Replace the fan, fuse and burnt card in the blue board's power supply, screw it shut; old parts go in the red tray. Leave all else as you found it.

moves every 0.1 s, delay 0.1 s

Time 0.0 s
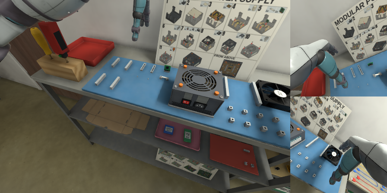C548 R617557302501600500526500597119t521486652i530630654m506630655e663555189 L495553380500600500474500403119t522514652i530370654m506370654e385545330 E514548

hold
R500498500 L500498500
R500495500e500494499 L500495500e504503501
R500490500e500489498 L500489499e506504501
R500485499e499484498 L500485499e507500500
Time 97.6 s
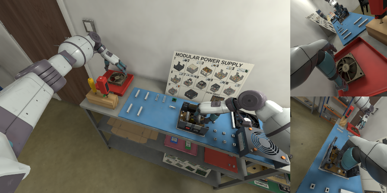C548 R576655338495600502410494543000t522546652i524575654m509556578e651603228 L446651442508599511406503533101t521518650i524366651m506427627e403583341 E514548

Lm502518466
Lt500499501m501505485
hold
hold
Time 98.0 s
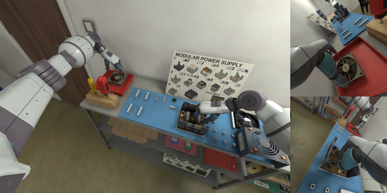C548 R576655338495600502410494543000t522546652i524575654m509556578e651603228 L446651442508599511406503533086t521514652i522370653m508445594e403583341 E514548

R501488500 L505499491t500493502i500502501
R505478499 L512498481499500500500t500489502i500505502
R520477493t501509497i501490497 L517497471499499501500t500487501i500509502
R537487487500500500500t501508498e515477478 L520496466498498501500t500489500i500510501
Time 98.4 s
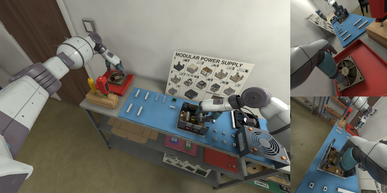C548 R579648337495600503410494543000t522546652i524575654m509556578e653600226 L450650435506599511406503533072t521503654i522376654m508445593e396586336 E514548

R548494488500500500500t501509497 L523496462t500491499i500510500
R549497495500499500500 L526495461498499500500t500491500i500509500e473504482
R543500510499497499500 L526496461497499500500t500490500i500510500e476502484
R538499525499495497500t501512496i502488496 L525496462497499500500t500489500i500510500e479501486
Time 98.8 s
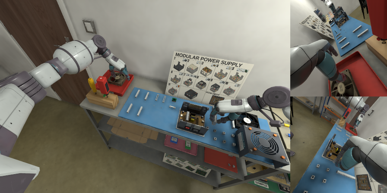C548 R598646336495600503409494542000t522546652i524575654m509556578e657593221 L459648420504600509405501531053t521491653i522389655m508445593e384588330 E514548

R530500534498495496500t501509497i501490497 L524498462497499500500t500489500i500511500
R525500535498495496500t501511497i502488496 L524497462497499500500t500490500i500511500
R518500529499496497500t502514495i503486495 L525495461497499500500t500491500i500511500
R513500521499497498500t502516495i503483495 L526495460498499501500t500492500i500510500
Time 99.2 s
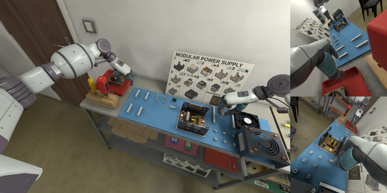C548 R608646346498600501407498536000t522546652i524575654m509556578e655595229 L468647405503600506404501529036t521480653i522402655m508445593e378588325 E514548

R506500511500498498500t502519494i503482494 L526496460498499501500t500491500i501510500
R502499504t502517494i502483494 L525496461497498500500t500491500i501511500e491499493
R500500500500500499500t502514495i502485495 L526496463t500491500i501511500
R500500500t502507498i501492497 L527497464498499500500t500499499i500503499m500500499
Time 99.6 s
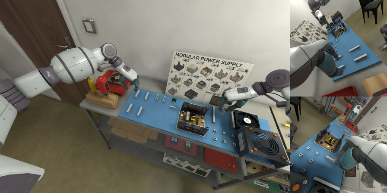C548 R611646351500600501406499534000t522546653i524574654m509556578e653596236 L480645388501600503404500527016t521468653i523417655m509446593e374588322 E514548

L530498466498499500500t501491498i501510498m500500497
Rt501508498 L532498468498499500500t500499500i500502500m500501500
L533499471t500498501m500500501
L534499472498500500500t499500500i500500501m500500501e511505506
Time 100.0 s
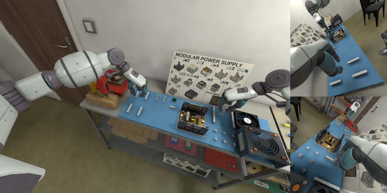C548 R611646351500600500406500534000t522545653i524575654m509556578e652596236 L491645375500600502403500526009t522464653i523422654m509446592e374590322 E514548

L536500474t501490497i502510497m500500497e514505508
L538500476499500499500t500499500i500501500m500500501e517507509
L540502478i499496501m500500501e520510509
L541501479499500498500e522511510
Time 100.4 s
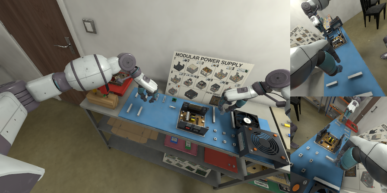C548 R611646351500600500406500534000t522545653i524575654m509556578e653596236 L508645364501600500403501526006t522461653i524423654m509446593e383594326 E514548

L542500481
L542503481
L542502482500500498500
L543501482
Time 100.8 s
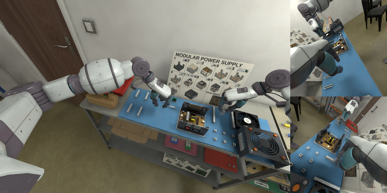C548 R611646351500600500406500534000t522545653i524575654m509556578e653596236 L523646357502600499403502526009t522463653i523421655m509446593e391597329 E514548

L543502482
L543503482500500498500e531509510
L541504483
L539504484
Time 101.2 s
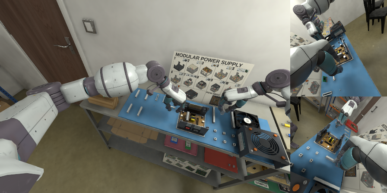C548 R611646350500600500406500534000t522545653i524575654m509556578e652596236 L542647348504600499403504526009t522463653i523421655m509446593e407602334 E514548

L535504485
L531504488
L524504491
L518504493
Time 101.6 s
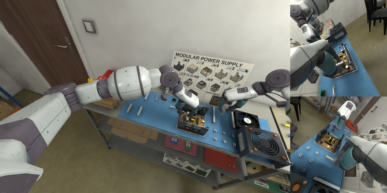C548 R611646351500600500406500534000t522545653i524575654m509556578e652596236 L555648343504600499403505526009t522463653i523421655m509446593e418605336 E514548

L509503496
hold
hold
hold
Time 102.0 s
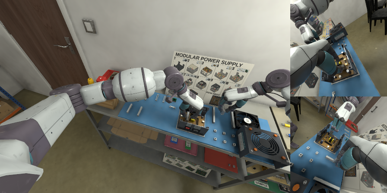C548 R611646351500600500406500534000t522545653i524575654m509556578e653596236 L558649342505600499403505526009t522463653i523421655m509446593e420606336 E514548

L500509501
R500500500 L500517501500499500500
L499521501
L499516501
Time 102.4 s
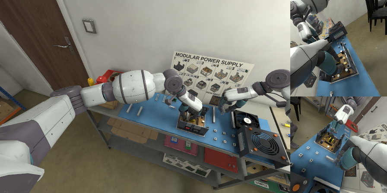C548 R611646350500600500406500534000t522545653i524575654m509556578e652596236 L558654342505600499403505525009t522463653i523421655m509446593e420609334 E514548

L499509501
hold
hold
L500500500t500498500i500502500
Lt500495500i501505500
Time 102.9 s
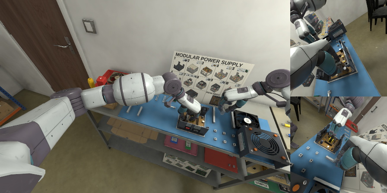C548 R611646351500600500406500534000t522545653i524575654m509556578e653596236 L557657343505600499403505525009t522463653i523421655m509446593e420610334 E514548

Li501506500
Lt500496500i500501500
L500500500t500496500
Lt500496500
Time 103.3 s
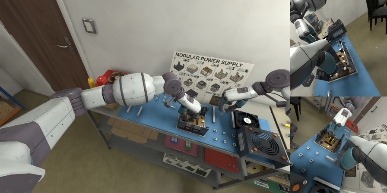C548 R611646351500600500406500534000t522545653i524575654m509556578e652596236 L557657342505600499403505525002t522458653i524424655m509446593e420610334 E514548

Lt500497499i501508498m500500499
Lt501490496i503516495m500500497
Lt502482493i504524492m500501496
Lt502480492m500500496
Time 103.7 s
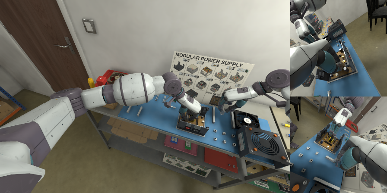C548 R611646351500600500406500534000t522545653i524575654m509556578e652596236 L557657342505600499403505525000t522456653i524427654m509446591e420610334 E514548

L500499500t502479492m500500496
L500496500m500500496
L500493500t502480493m500500496
Rt502509497i501492498 L500494500t502481493m500500496
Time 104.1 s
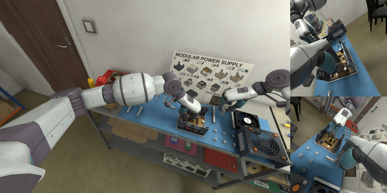C548 R611646351500600500406500534000t522545653i524575654m509556578e653596236 L558656342505600499403505525000t522455652i524427655m509446586e420609334 E514548

hold
Lt502482494i503519493m500500496
Lt502483494
L499498500i503518493m500499497
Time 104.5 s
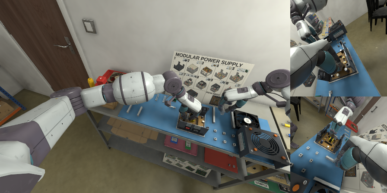C548 R611646351500600500406500534000t523546653i524575654m509556578e653596236 L558655343505600499403505525000t522455652i524427655m509446582e420609334 E514548

L498488500
L493478502m500499499e493488505
L478479508e479485502
L461487515t502482493e465487496
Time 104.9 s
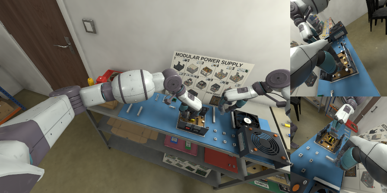C548 R611646351500600500406500534000t523546653i524575654m509556578e652596236 L556650343505600499403505525000t522456652i524427655m509445579e419607335 E514548

L453495522e460490492
L456497527e465490493
L467499536t503480493i503520493
L477502544
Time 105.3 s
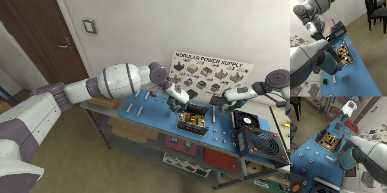C548 R611646351500600500406500534000t523546653i524575654m509556578e653596236 L538647353505600499403505525000t522456652i524427654m509444579e403601333 E514548

L485503551i504520492
L488505553
L490505550
L491506541
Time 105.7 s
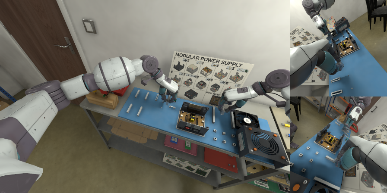C548 R611646351500600500406500534000t523546653i524575654m509556578e652596236 L532648373505600498403505525000t522456652i526428655m509445579e405600335 E514548

L495510526e507498504
L497513512
L499510503
hold
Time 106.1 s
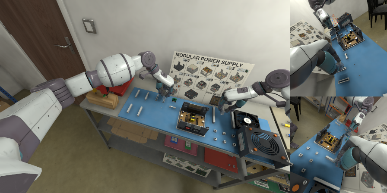C548 R611646351500600500406500534000t523546653i524575654m509556578e652596236 L530653383505600498403505525000t522456652i526428655m509445579e408600335 E514548

Rt500508498i501490497 Lt504479492i502520492
hold
L500501499501500499500
L500503499504500498500
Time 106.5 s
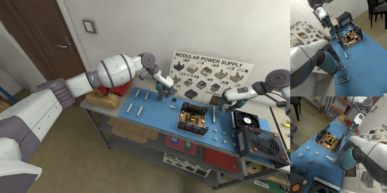C548 R611646351500600500406500534000t522545653i524575654m509556578e653596236 L530653383505600499403505525000t522456652i525428654m509445579e408600336 E514548

L499507498508500497500
L498509497510500496500
L498509496510500496500
L499507498
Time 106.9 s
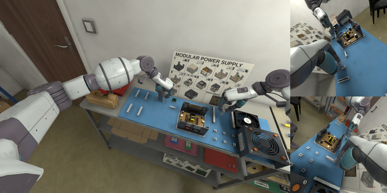C548 R611646351500600500406500534000t522545653i524575654m509556578e652596236 L529656382509599509404507525000t522455652i524427654m509445579e403603332 E514548

L499505499
hold
L501501500
L501500500
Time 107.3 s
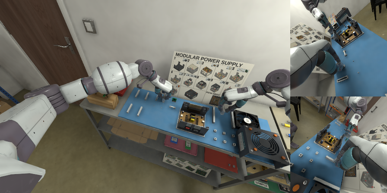C548 R611646351500600500406500534000t522545653i524575654m509556578e652596236 L529657382511599513404507526000t522455652i524427654m509445579e402603331 E514548

L502500499
L502500499
L503500499501500500500
hold
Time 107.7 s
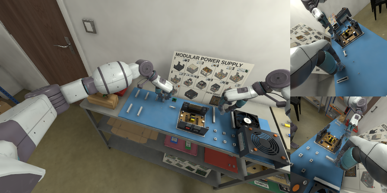C548 R611646351500600500406500534000t522545653i524575654m509556578e653596236 L530658382511599513404507526000t522455652i524427654m509445579e403604331 E514548

L502501499
L500501500
L499502500t504480493
L497503500
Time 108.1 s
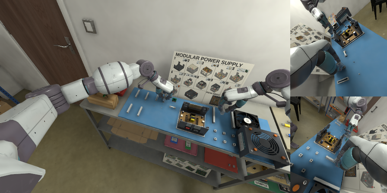C548 R611646351500600500406500534000t522545653i524575654m509556578e653596236 L531658382510598514404507526000t522455652i524427654m509445579e403604331 E514548

hold
L498501500
hold
hold
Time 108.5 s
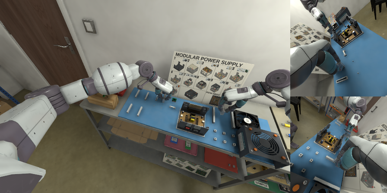C548 R611646351500600500406500534000t522545653i524575654m509556578e652596236 L530658382511599514404507526000t523456652i524427654m509445579e402604331 E514548

hold
L499500499500499500500
L499500498500497500500
L498500497500496500500
